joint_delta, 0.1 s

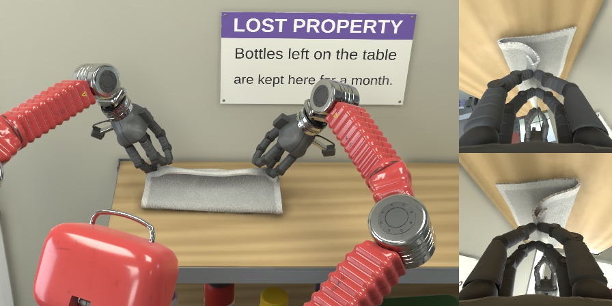R joints -40 133 55 73 -37 74 25, 581 -284 99, 31 52 -79, -95 18 -25, 0, tips 18 -5 146, 18 11 146, -18 4 147, -18 -4 147. L joints 132 5 -122 54 -24 71 28, 590 -60 98, 15 -50 -85, 97 -10 23, 0, tips 18 4 146, 18 -11 146, -18 -4 147, -18 5 147. Torso joints 741. Camera -812 -161 956, 86 -3 -51, -2 -100 2

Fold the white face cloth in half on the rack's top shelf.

R450507504470509456452501t501532477i500455467m500456463r500544463 L458492499472482465470500t500470478i500544467m500544463r500456463
